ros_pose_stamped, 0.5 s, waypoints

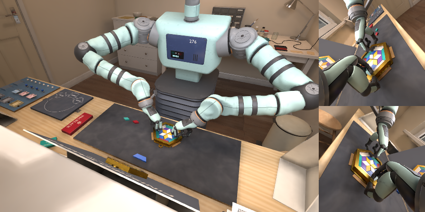R 400 -22 18, 3 4 -100, 52 85 5, 1, tips 15 28 90, 16 46 92, 5 37 53. L 403 91 17, 3 -5 -100, -47 88 -6, 3, tips 15 -26 90, 16 -46 91, 6 -37 53. Base. Camera 891 210 543, -74 -33 -59, -41 91 1
right_pose: {position: {x: 0.4004, y: -0.0224, z: 0.0177}, orientation: {x: 0.272, y: 0.962, z: 0.025, w: 0.008}}
right_gripper: {position: 0.0014}
right_thumb: {thumb_x: 0.0146, thumb_y: 0.0276, thumb_z: 0.0901}
right_index: {index_x: 0.0157, index_y: 0.0460, index_z: 0.0918}
right_middle: {middle_x: 0.0054, middle_y: 0.0373, middle_z: 0.0529}
left_pose: {position: {x: 0.4032, y: 0.0907, z: 0.0170}, orientation: {x: -0.245, y: 0.969, z: -0.028, w: 0.008}}
left_gripper: {position: 0.0025}
left_thumb: {thumb_x: 0.0152, thumb_y: -0.0262, thumb_z: 0.0903}
left_index: {index_x: 0.0163, index_y: -0.0459, index_z: 0.0913}
left_middle: {middle_x: 0.0057, middle_y: -0.0369, middle_z: 0.0530}
base: {forward: 0.0000, left: 0.0000, turn_left: 0.000}

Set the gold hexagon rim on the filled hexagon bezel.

right_pose: {position: {x: 0.4005, y: -0.0231, z: 0.0170}, orientation: {x: 0.272, y: 0.962, z: 0.025, w: 0.007}}
right_gripper: {position: 0.0112}
right_thumb: {thumb_x: 0.0145, thumb_y: 0.0228, thumb_z: 0.0901}
right_index: {index_x: 0.0142, index_y: 0.0566, index_z: 0.0914}
right_middle: {middle_x: 0.0054, middle_y: 0.0363, middle_z: 0.0585}
left_pose: {position: {x: 0.4031, y: 0.0900, z: 0.0166}, orientation: {x: -0.245, y: 0.969, z: -0.028, w: 0.008}}
left_gripper: {position: 0.0108}
left_thumb: {thumb_x: 0.0147, thumb_y: -0.0232, thumb_z: 0.0904}
left_index: {index_x: 0.0148, index_y: -0.0563, index_z: 0.0915}
left_middle: {middle_x: 0.0057, middle_y: -0.0367, middle_z: 0.0587}
base: {forward: 0.0001, left: -0.0002, turn_left: 0.000}
